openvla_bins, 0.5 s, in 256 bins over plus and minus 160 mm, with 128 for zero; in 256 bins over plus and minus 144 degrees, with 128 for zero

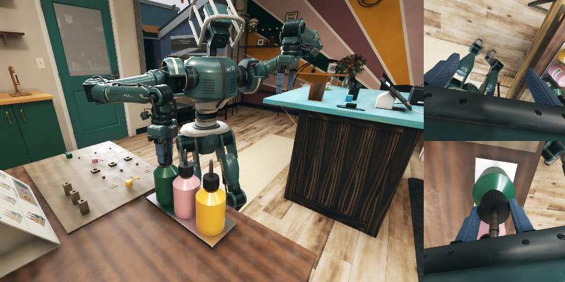R -161 52 712, -2 92 39, 33 -36 87, 47. L 287 -207 809, -1 92 38, -61 30 -74, 110. Base. Camera 1307, 2 -92 -38

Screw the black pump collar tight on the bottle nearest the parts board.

128 128 128 128 145 135 98 128 128 128 128 128 128 255 128 128 128
